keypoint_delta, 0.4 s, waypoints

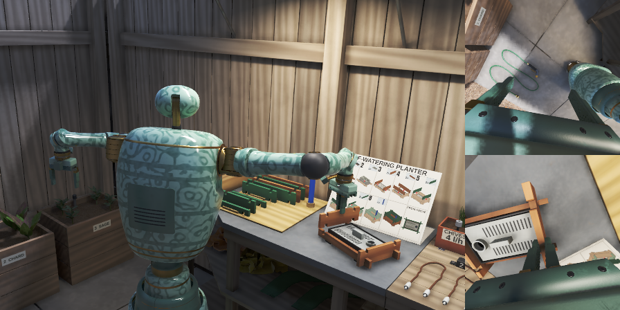R 451 698 1586, 0 100 -1, -46 1 89, 11. L -736 713 1828, 0 100 0, 96 0 -27, 110. Base. Camera 813, 1 29 96, 100 -3 0

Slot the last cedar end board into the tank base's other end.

R497517499499501514509501494 L500500500
